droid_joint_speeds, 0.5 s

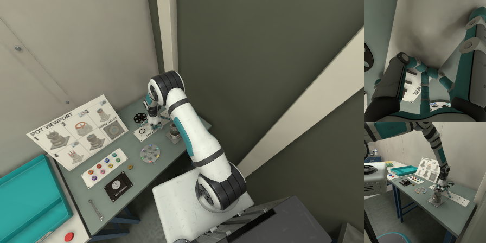R joints -9 59 86 0 35 -165, 643 90 5, 0 0 -100, -99 11 0, 6, tips 0 -10 132, 109 -35 133, 7 9 132, -7 9 132, -109 -35 133. Torso joints 807. Camera 11 158 885, 55 -24 -80, -40 -92 0

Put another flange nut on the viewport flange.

[0.00, -0.07, 0.04, 0.00, 0.03, 0.00, 1.00, 0.000, 0.000, 0.000, 0.000, 0.000, 0.000, 0.000, 0.000, 0.000, 0.002, 0.000, 0.002, 0.001, 0.000, 0.001, 0.000]
